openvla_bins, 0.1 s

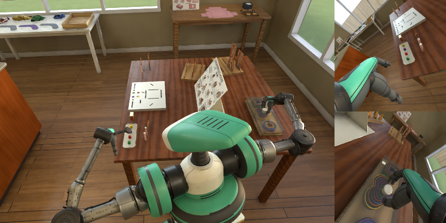R 674 -14 1404, 0 72 69, 0 -69 72, 49, tips 15 15 124, 24 79 126, 7 79 125, -10 40 64, -22 39 59. L -275 171 1056, 3 73 68, 31 64 -70, 96, tips 16 11 123, 23 -102 125, 6 -105 125, -10 -40 66, -21 -39 60. Base. Camera 1033, -3 -73 -68

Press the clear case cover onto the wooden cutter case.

128 128 128 128 128 128 129 128 128 128 128 128 128 128 128 128 128 128 128 128 128 128 128 128 128 128 128 128 255 128 128 128 128 128 128 128 128 128 128 128 128 128 128 128 128 128 128
